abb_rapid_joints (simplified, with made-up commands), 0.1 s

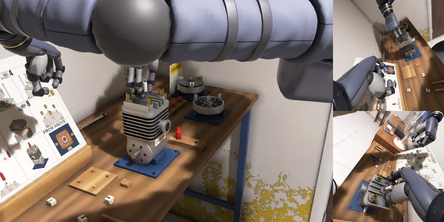R joints 114 30 -128 113 92 -23 13, 468 -24 1019, 0 -1 -100, 39 92 -1, 23, tips 15 28 124, 23 66 126, 7 66 125, -10 40 66, -22 39 59. L joints 98 43 -99 69 130 -73 -68, 599 212 1093, 0 0 -100, -2 100 0, 12, tips 17 -28 106, 17 -67 108, 7 -43 74, -10 -40 66, -22 -39 59. Torso joints 754. Base. Camera 176 841 1380, 24 -88 -42, -97 -25 -1
T_ROB_R: MoveAbsJ [114.1,30.3,-127.9,113.1,91.9,-23.3,13.2], v10, fine, tool0;
T_ROB_R: g_MoveTo 22.9;
T_ROB_R: Set_thumb [15.0,28.1,124.5];
T_ROB_R: Set_index [23.4,66.0,125.7];
T_ROB_R: Set_middle [6.6,66.1,125.0];
T_ROB_R: Set_ring [-9.9,40.2,65.7];
T_ROB_R: Set_little [-21.7,39.3,59.0];
T_ROB_L: MoveAbsJ [97.8,42.7,-98.5,69.3,130.4,-73.0,-68.1], v10, fine, tool0;
T_ROB_L: g_MoveTo 12.5;
T_ROB_L: Set_thumb [17.1,-27.6,106.2];
T_ROB_L: Set_index [17.2,-66.9,108.0];
T_ROB_L: Set_middle [6.6,-43.3,73.8];
T_ROB_L: Set_ring [-10.0,-40.2,66.1];
T_ROB_L: Set_little [-21.5,-38.9,59.4];
Set_torso [753.9];
Set_base [0.0,0.0,0.0];

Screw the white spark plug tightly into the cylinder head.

T_ROB_R: MoveAbsJ [107.3,33.1,-120.1,109.0,106.4,-30.2,-13.5], v400, fine, tool0;
T_ROB_R: g_MoveTo 23.2;
T_ROB_R: Set_thumb [15.1,27.9,124.5];
T_ROB_R: Set_index [23.3,65.9,125.7];
T_ROB_R: Set_middle [6.6,66.2,125.0];
T_ROB_R: Set_ring [-9.9,40.1,65.3];
T_ROB_R: Set_little [-21.5,39.3,59.1];
T_ROB_L: MoveAbsJ [97.7,42.8,-98.5,69.3,130.5,-73.0,-68.2], v10, fine, tool0;
T_ROB_L: g_MoveTo 12.7;
T_ROB_L: Set_thumb [17.2,-27.7,106.1];
T_ROB_L: Set_index [17.4,-67.4,107.4];
T_ROB_L: Set_middle [6.6,-43.3,73.9];
T_ROB_L: Set_ring [-10.1,-40.2,66.2];
T_ROB_L: Set_little [-21.3,-38.9,59.4];
Set_base [0.1,0.0,0.0];
